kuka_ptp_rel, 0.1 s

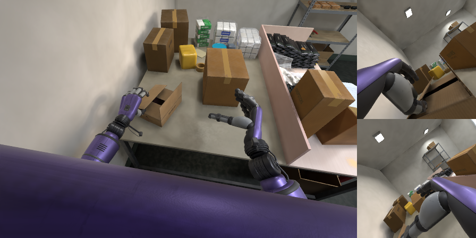R joints -7 20 -26 123 -38 -26 126, 694 -128 419, 64 75 -15, 77 -62 18, 168, tips 26 -18 216, 37 182 218, 7 183 219, -22 184 213, -49 181 180. L joints 3 16 -6 84 -10 4 27, 870 405 161, 76 -8 -64, -64 6 -77, 91, tips 26 -23 218, 37 -140 219, 7 -141 219, -22 -142 213, -48 -145 191. Torso joints 711. Camera 111 13 992, 61 11 -78, 18 -98 0

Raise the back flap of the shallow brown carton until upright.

R: PTP_REL {A1 0.05, A2 -0.02, A3 -0.03, A4 -0.04, A5 0.01, A6 -0.03, A7 -0.02}
L: PTP_REL {A1 0.11, A2 0.67, A3 -0.09, A4 1.14, A5 0.33, A6 -1.37, A7 0.29}
L: GRIP(91.1)
